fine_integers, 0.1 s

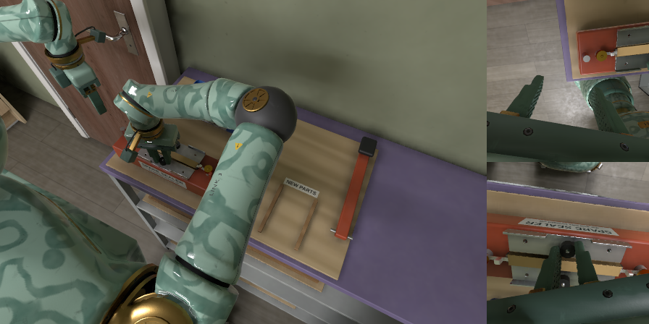R 380 42 94, 0 -1 -100, -34 94 -1, 20. L 400 233 199, -1 0 -100, -35 -94 0, 66. Base. Camera 101 -322 739, 48 23 -85, 44 -90 1
38000,4228,9432,5368,-30918,95,2004,39973,23289,19936,30919,-5550,-120,6551,0,0,0

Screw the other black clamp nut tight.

37978,4305,9486,329,-31364,87,0,39966,23308,19935,30917,-5550,-118,6603,4,17,3
